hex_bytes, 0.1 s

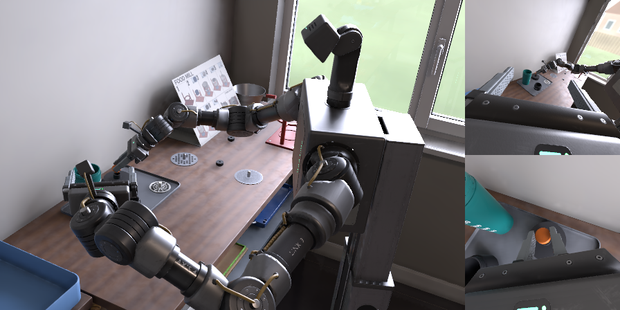R -346 953 1621, -70 70 -12, -16 1 99, 29. L -234 578 942, -18 7 98, 98 -3 18, 110. Base. Camera 1034, 3 48 88, 100 -7 0

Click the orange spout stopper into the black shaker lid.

800800800800800800FFA800800800800800800000800800800
